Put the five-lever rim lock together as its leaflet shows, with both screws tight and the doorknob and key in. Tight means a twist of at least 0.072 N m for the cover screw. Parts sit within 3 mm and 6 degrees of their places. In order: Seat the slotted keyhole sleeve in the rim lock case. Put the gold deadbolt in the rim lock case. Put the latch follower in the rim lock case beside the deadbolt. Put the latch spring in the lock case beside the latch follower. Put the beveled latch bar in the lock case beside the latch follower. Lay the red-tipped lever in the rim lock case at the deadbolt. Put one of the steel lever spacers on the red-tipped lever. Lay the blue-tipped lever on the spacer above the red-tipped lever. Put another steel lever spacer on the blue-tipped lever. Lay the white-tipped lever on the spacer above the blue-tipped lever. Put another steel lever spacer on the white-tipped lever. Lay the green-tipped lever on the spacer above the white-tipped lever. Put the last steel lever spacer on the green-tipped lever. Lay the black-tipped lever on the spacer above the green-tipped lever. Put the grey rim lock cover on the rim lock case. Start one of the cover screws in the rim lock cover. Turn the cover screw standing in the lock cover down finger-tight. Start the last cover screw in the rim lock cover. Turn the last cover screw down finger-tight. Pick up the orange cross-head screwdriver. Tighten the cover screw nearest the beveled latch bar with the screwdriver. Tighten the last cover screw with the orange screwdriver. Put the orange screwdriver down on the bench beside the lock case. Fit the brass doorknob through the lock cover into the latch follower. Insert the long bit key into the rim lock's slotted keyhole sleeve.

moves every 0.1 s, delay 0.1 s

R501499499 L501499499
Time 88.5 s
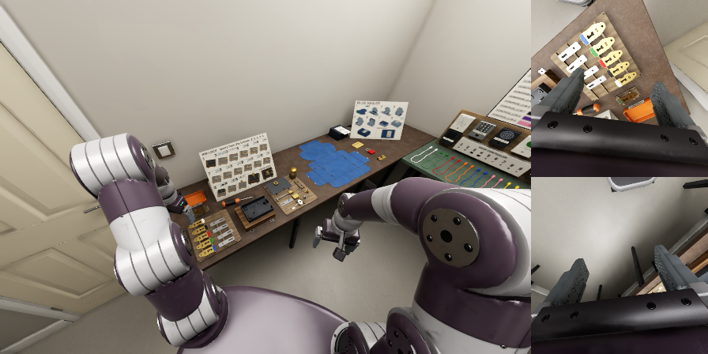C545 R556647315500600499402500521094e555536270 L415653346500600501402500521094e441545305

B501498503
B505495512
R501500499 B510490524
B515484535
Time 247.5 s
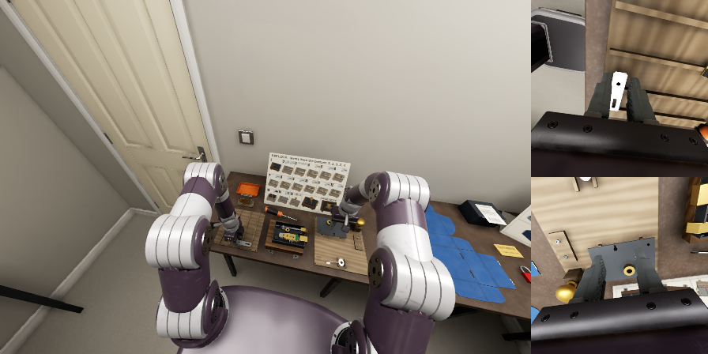C545 R583684353500600500402500519042e571571311 L466703348507600500519499598025e462578328

L500507498
L500508498
L500506499
L500503499
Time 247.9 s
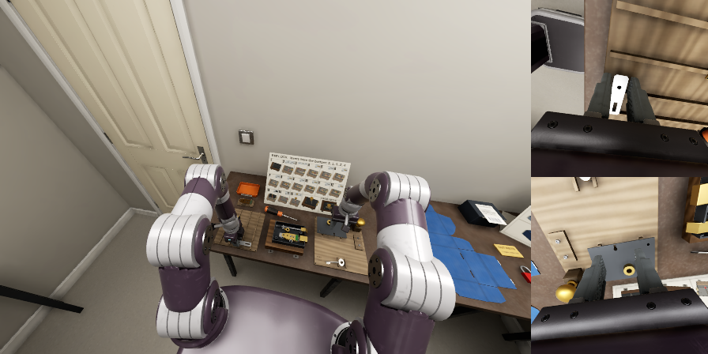C545 R583684353500600500402500519042e571571311 L466706348507600500519499598025e462581329

hold
hold
L500499499500500500488
hold
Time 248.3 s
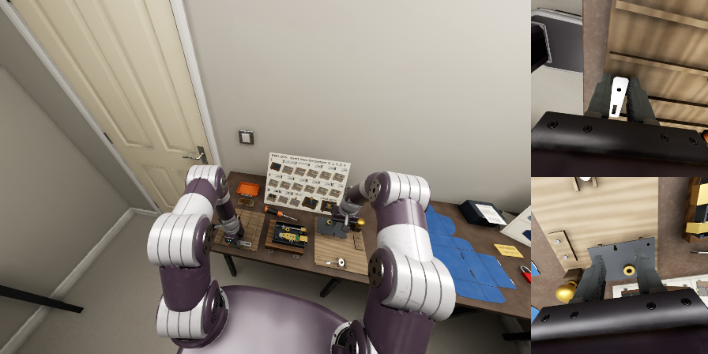C545 R583684353500600500402500519042e571571311 L466706348507600500519499598019e462582329

hold
hold
L500500499500500500492
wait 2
L500488499
L503476499
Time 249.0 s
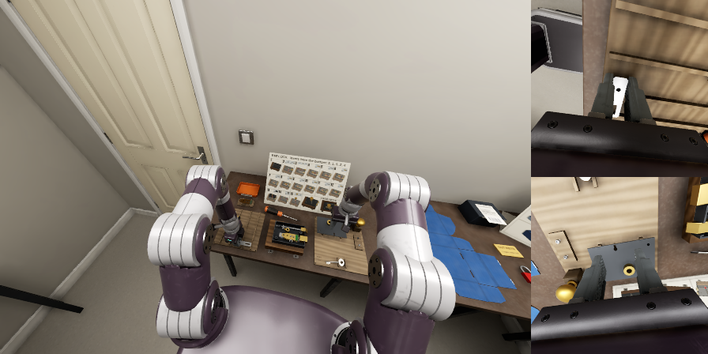C545 R583684353500600500402500519042e571571311 L466704348507600500519499598019e462580329

L516468500
L531466501
L546477503
L555491505
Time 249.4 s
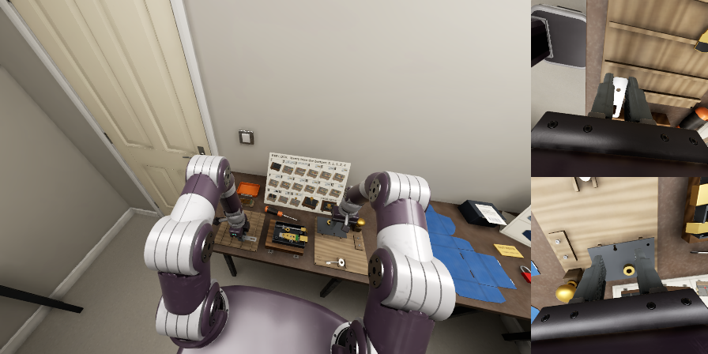C545 R583684353500600500402500519042e571571311 L479692349506600500519499598019e471570325

L558498505
L559499505
L559499505
L556499504
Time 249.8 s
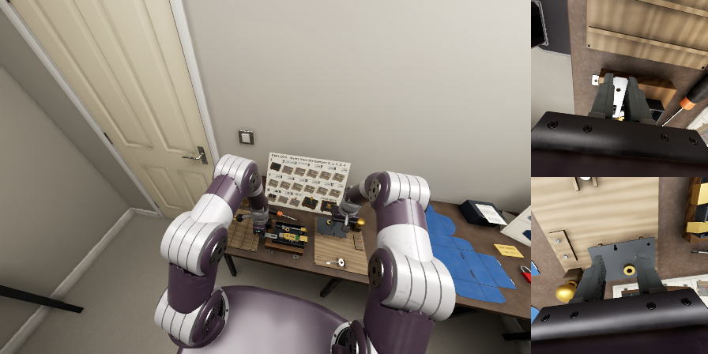C545 R583684353500600500402500519042e571571311 L500692352506600499519500598019e483571325

L547500503
L535502502
L521504501
L509506500
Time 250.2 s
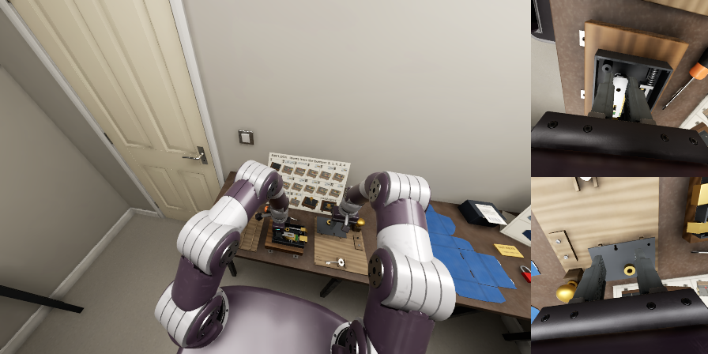C545 R583684353500600500402500519042e570571311 L519693353507600499519500598019e496576324

L502504500
hold
hold
hold
L499500499500500501500
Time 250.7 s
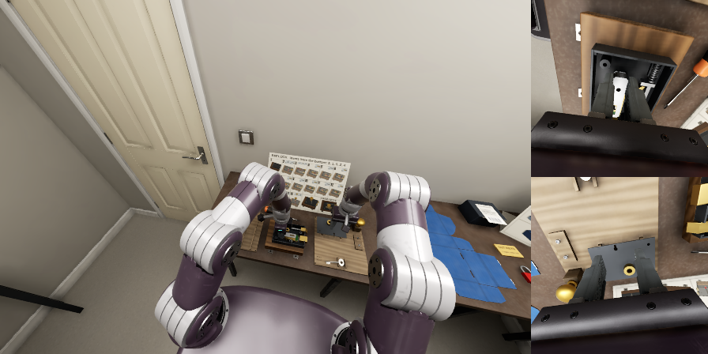C545 R583684353500600500402500519042e571571311 L520695354508600499519499598019e497577324

L498502500
L498502500501501501500
L499500500
L500499498
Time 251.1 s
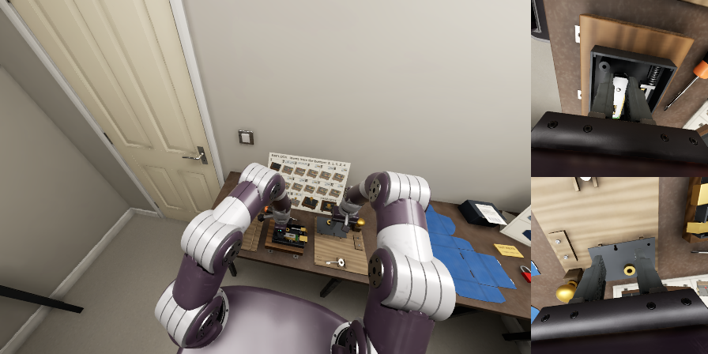C545 R583684353500600500402500519042e571571311 L519696354506600500520499598019e497578324

hold
L500500499
hold
hold
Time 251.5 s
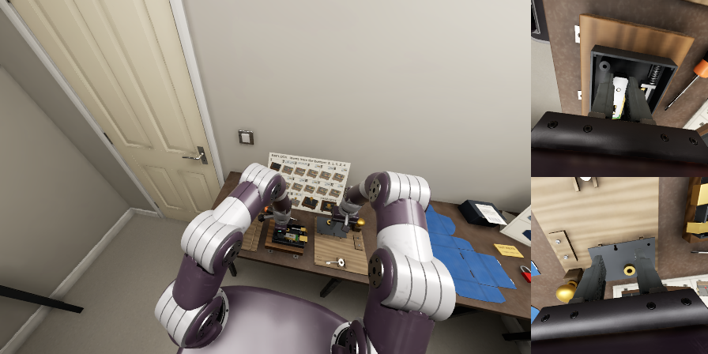C545 R583684353500600500402500519042e571571311 L520696354506600500520499598019e497578324

L499500498
L500500499
hold
L499500500
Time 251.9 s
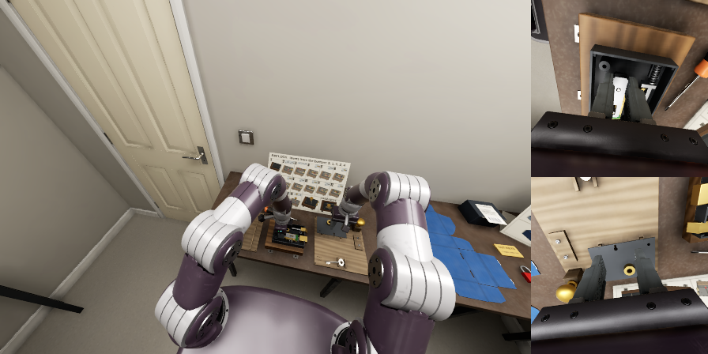C545 R583684353500600500402500519042e571571311 L520696354506600500520499598019e498578324

L498500499
L498500499
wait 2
L498501499
hold
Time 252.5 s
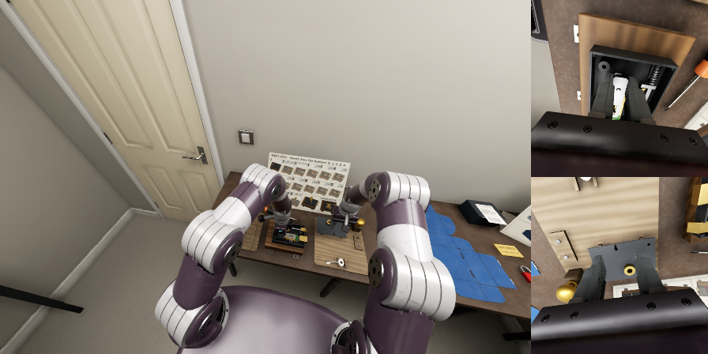C545 R583684353500600500402500519042e570571311 L520696354506600500520499598019e497578324

hold
hold
L499500499500500500515
L499500499500500500505
hold
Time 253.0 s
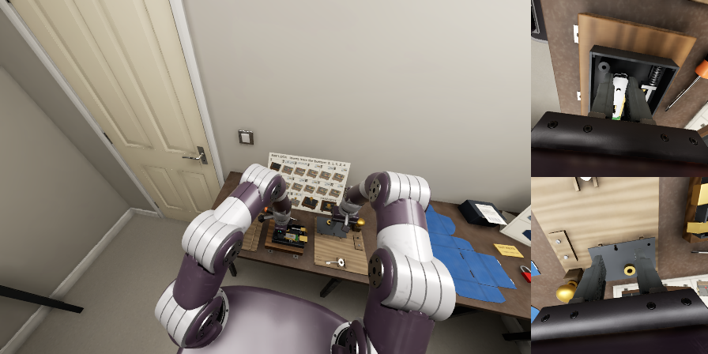C545 R583684353500600500402500519042e571571311 L520697354506600500520499598033e497579324

hold
hold
L499499499
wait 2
L498487500
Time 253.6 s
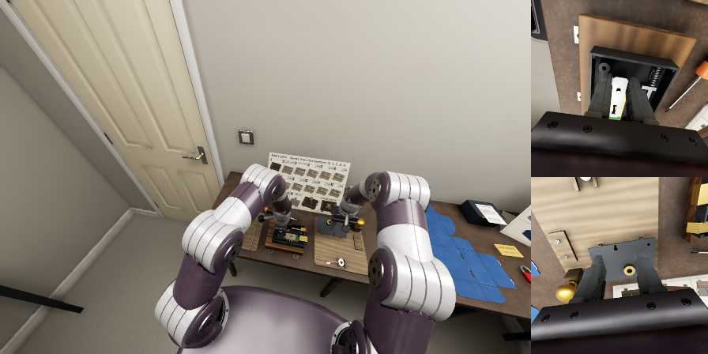C545 R583684353500600500402500519042e571571311 L520697354506600500520499598024e497579324

L494476502
L476477510500500501500
L457487520
L447495525500500501500
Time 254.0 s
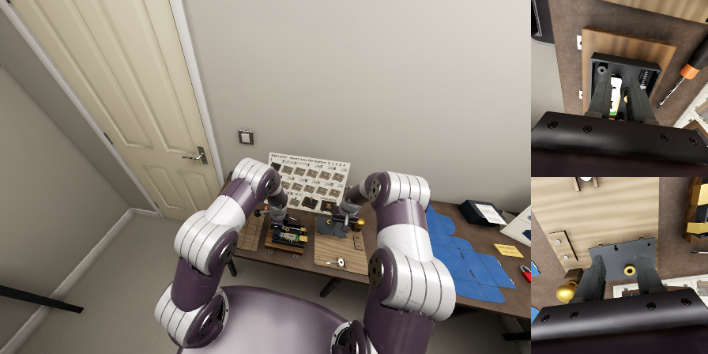C545 R583684353500600500402500519042e570571311 L510689358506600500520499598024e490572325

L443501527500500502500
L443503527
L442503527501500503514
L444504526
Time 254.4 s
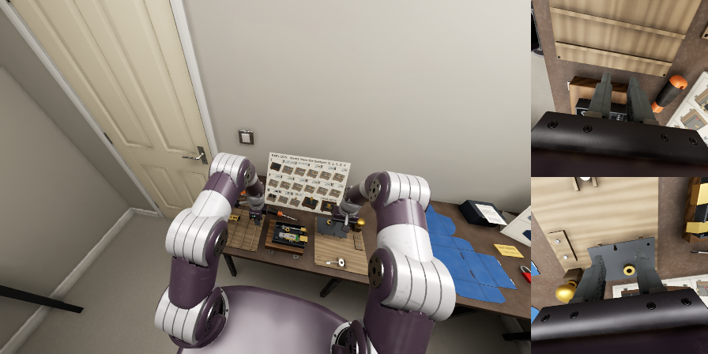C545 R583684353500600500402500519042e571571311 L486690370504600500520499598036e476574331

L445508525501501503500
L452516522
L462523517
L478524510
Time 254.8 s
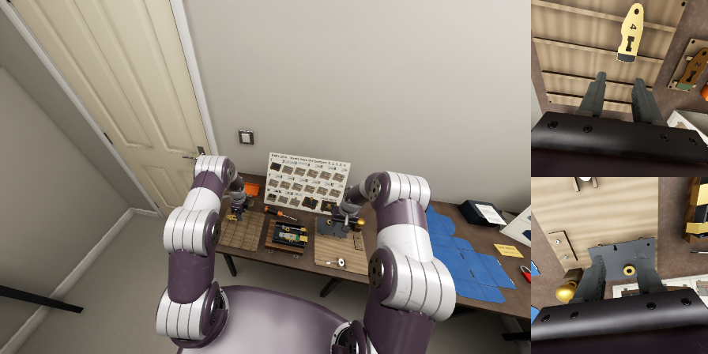C545 R583684353500600500402500519042e571571311 L467695378502600500521500598038e466579336

L491520504
L497512500
L499503499501500501500
L500499499
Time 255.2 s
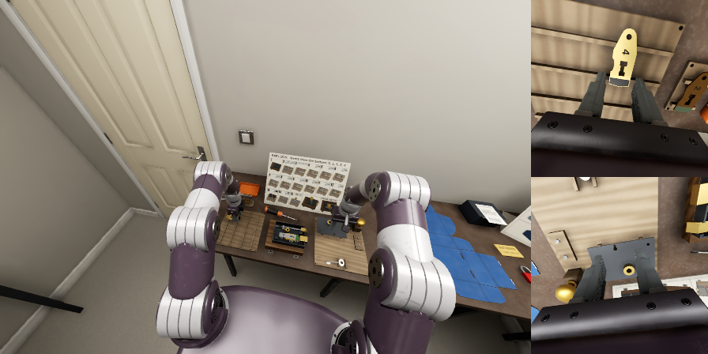C545 R583684353500600500402500519042e571571311 L463702380501600500521499598038e462587340

hold
hold
hold
L501499500
hold
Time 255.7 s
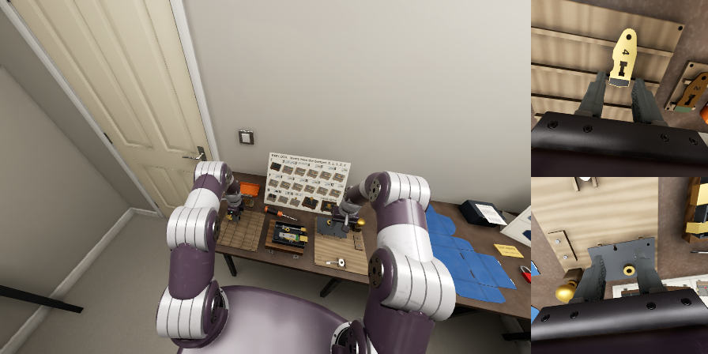C545 R583684353500600500402500519042e571571311 L463702381500600501521499598038e463587340

hold
hold
L500503499500499500500
L501507499
L501507499500499500500
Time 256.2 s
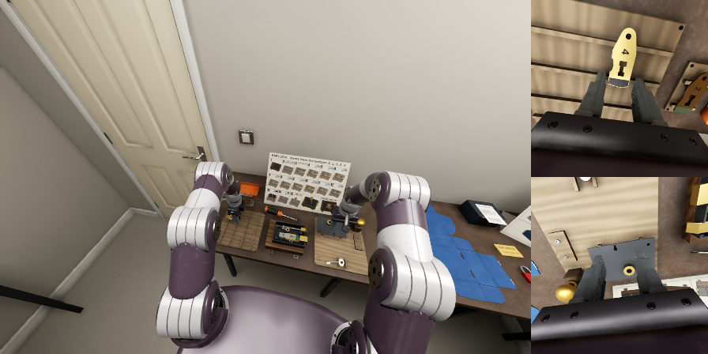C545 R583684353500600500402500519042e571571311 L463704381500600501520499598038e463589340

L500506499
L500503499
hold
hold
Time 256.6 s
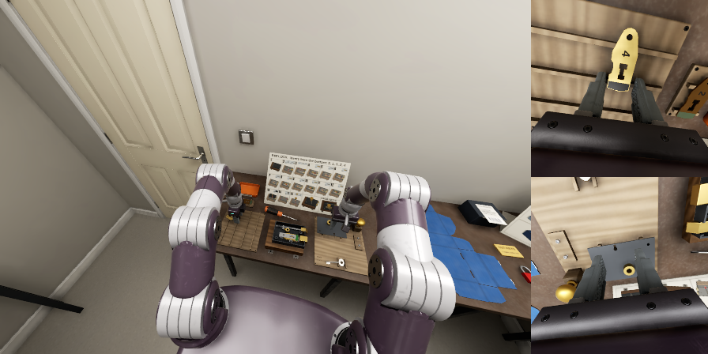C545 R583684353500600500402500519042e571571311 L464705381500600501519499598038e463590341

L500499498500500500482
hold
L500499499
hold
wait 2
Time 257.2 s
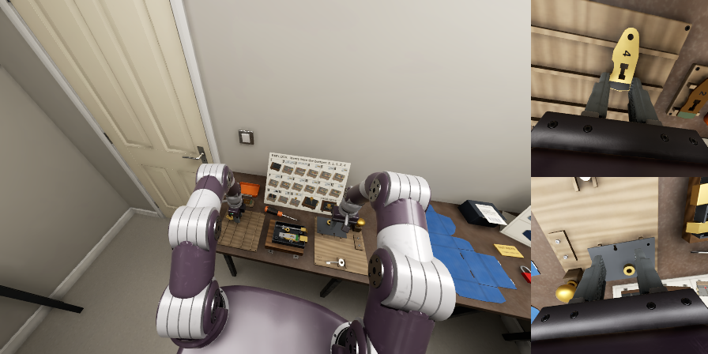C545 R583684353500600500402500519042e571571311 L464705380500600500519499598029e463590341

L500488499
L503476498
L516467492
L530467485
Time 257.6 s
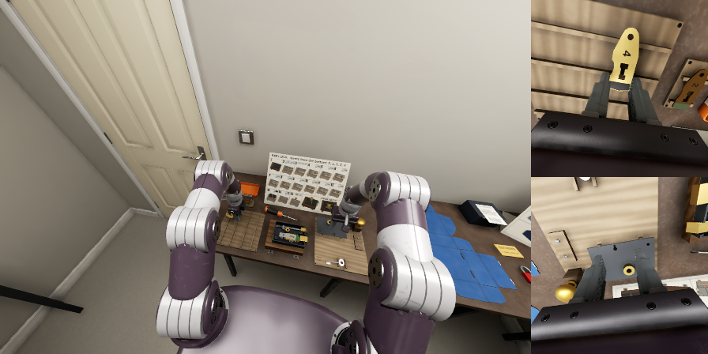C545 R583684353500600500402500519042e571571311 L466697379500600501519499598029e465583338

L543477480
L551491477
L555499475
L554500476
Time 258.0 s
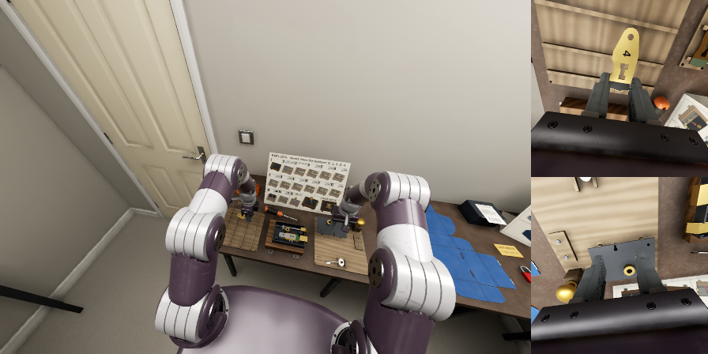C545 R583684353500600500402500519042e571571311 L487691371500600501519499598029e478576332

L553500475
L554500474
L554499475
L554499476
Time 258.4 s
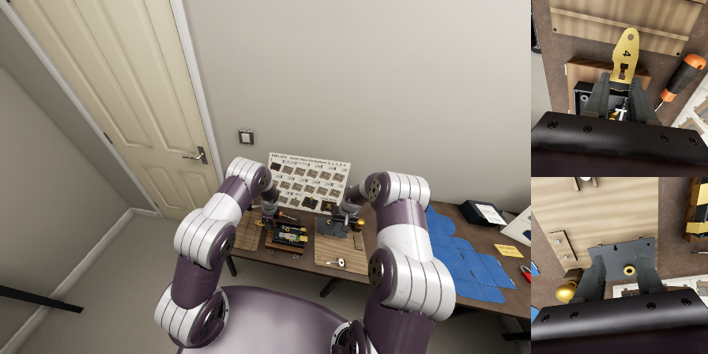C545 R583684353500600500402500519042e571571311 L510691361500600501519499598029e492576326

L553500476
L551500476500500499500
L543501480
L532503485
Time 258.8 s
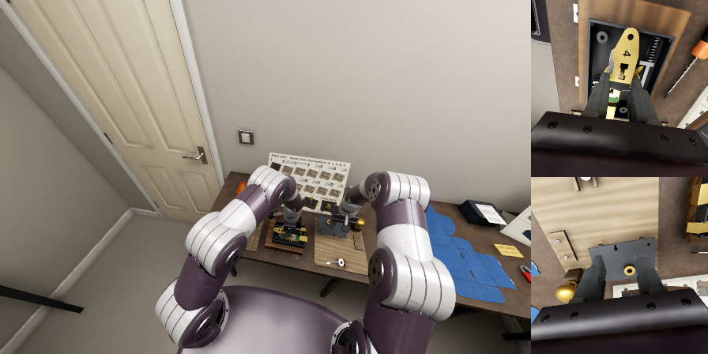C545 R583684353500600500402500519042e570571311 L529691353500600501519499598029e502577321

L518505491
L507507495
L502505498
hold
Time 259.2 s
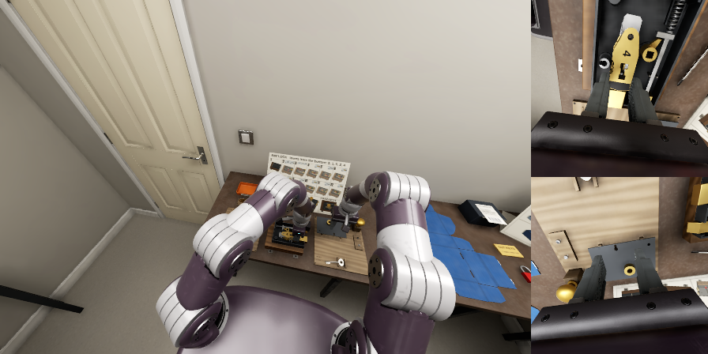C545 R583684353500600500402500519042e570571311 L537694350501600501519499598029e508580319

hold
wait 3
L498499499
hold
L498499499
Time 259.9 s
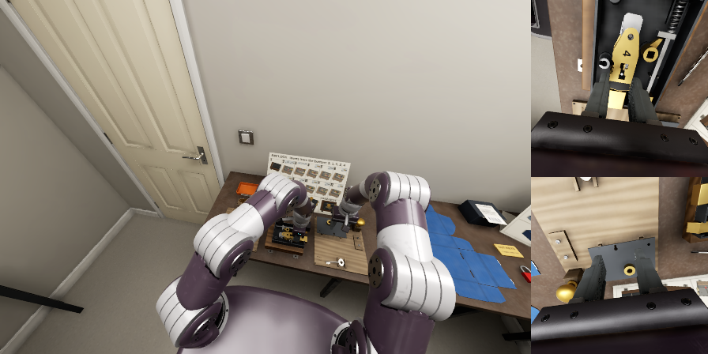C545 R583684353500600500402500519042e570571311 L537694350501600501519499598029e508581319

hold
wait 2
L498501499
L498501500
L499500500
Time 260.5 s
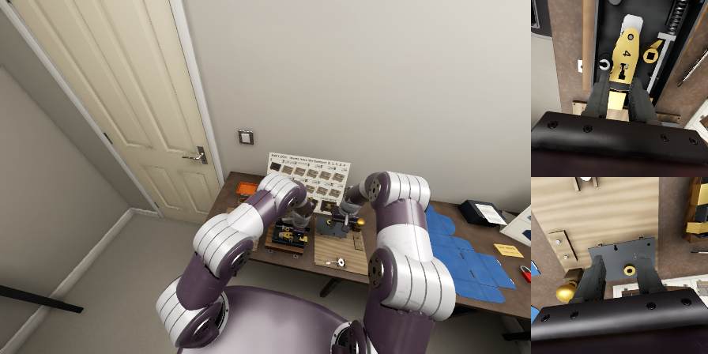C545 R583684353500600500402500519042e571571311 L536695350501600501519499598029e508581319

L499500499
L499500498
hold
L500500499
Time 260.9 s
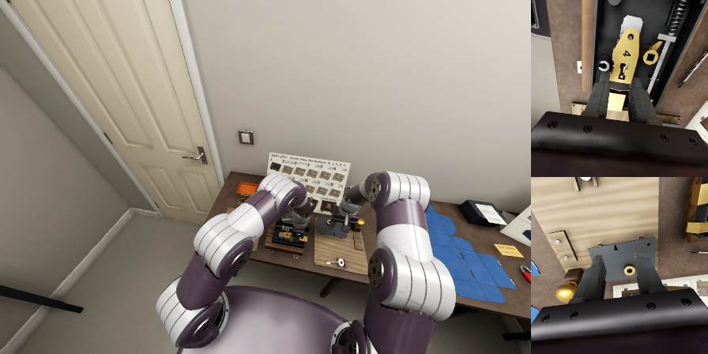C545 R583684353500600500402500519042e571571311 L536695350501600501519499598029e508581319

hold
L500500499500500500500
hold
L499500500
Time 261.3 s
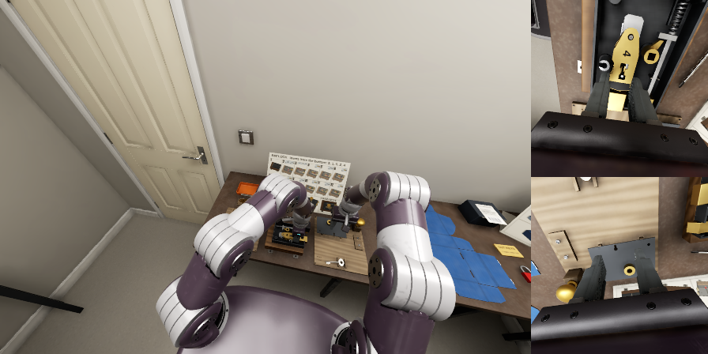C545 R583684353500600500402500519042e571571311 L537695350501600501519499598029e508582319

hold
L498500499
hold
hold
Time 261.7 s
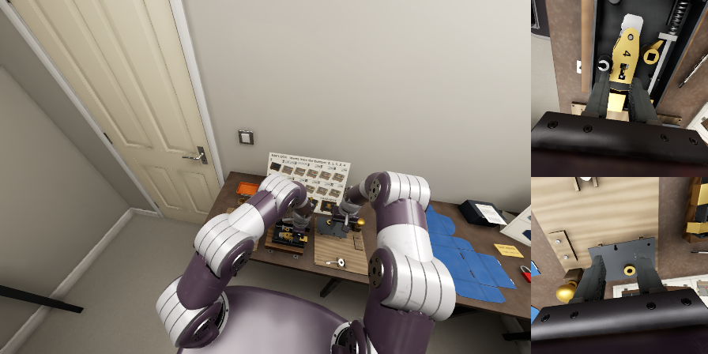C545 R583684353500600500402500519042e570571311 L536696350501600501519499598029e508582319

hold
L499500499
hold
hold
hold
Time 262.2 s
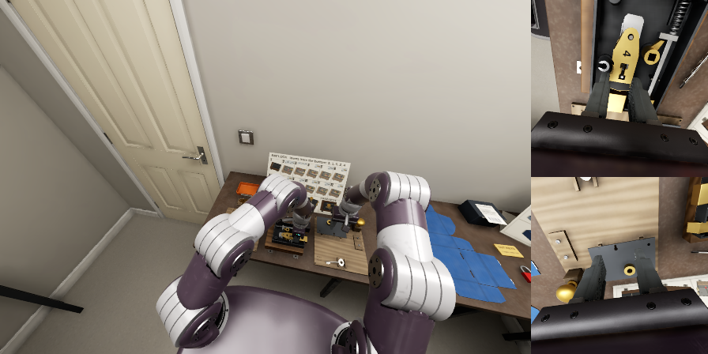C545 R583684353500600500402500519042e571571311 L537696350501600501519499598029e508582319

L498499499500500500515
L498499499500500500505
hold
hold
hold
